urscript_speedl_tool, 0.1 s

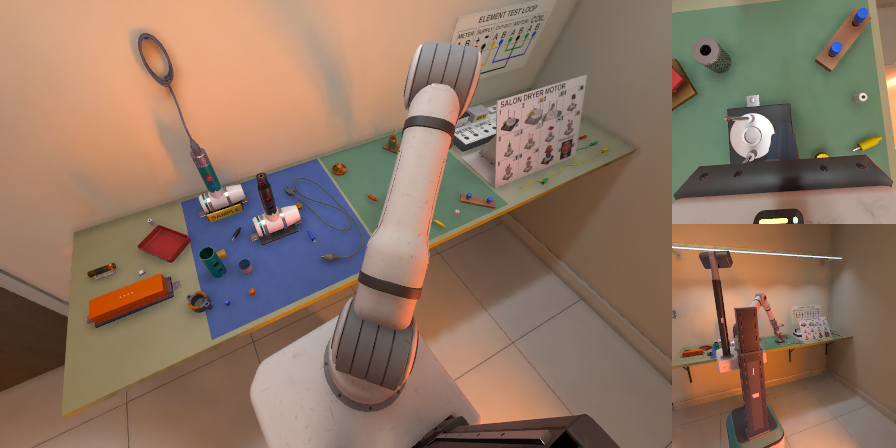R 308 702 697, 34 92 17, 44 0 -90, 0. Base. Head -31 53. Camera 751, 0 80 60, 100 0 0

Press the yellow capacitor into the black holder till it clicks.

speedl(in_tool([-0.010, 0.000, 0.025, 0.00, 0.00, 0.00]), a=5)
rq_move(254)
set_base([0.000, 0.000, 0.00])
set_head([0.00, 0.00])
